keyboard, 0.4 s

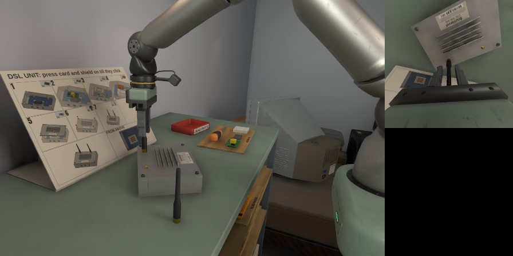R -126 211 693, 1 100 0, -10 0 -99, 30. Base. Camera 322, 1 28 96, 100 -4 0

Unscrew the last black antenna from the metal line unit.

> f16
